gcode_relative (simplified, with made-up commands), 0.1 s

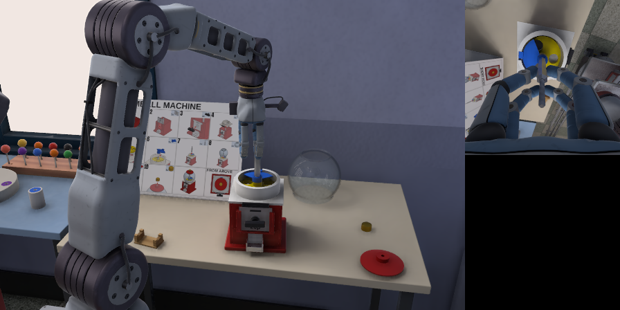R 757 -205 253, 0 0 -100, -96 -26 0, 10, tips 19 -13 146, 18 13 146, -18 8 144, -18 -8 145. Base. Camera -308 -373 728, 89 18 -41, 19 -98 -1

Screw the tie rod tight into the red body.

G91 G1 X0.0 Y0.0 Z0.0 A0.0 B0.0 C-0.5 S0.0
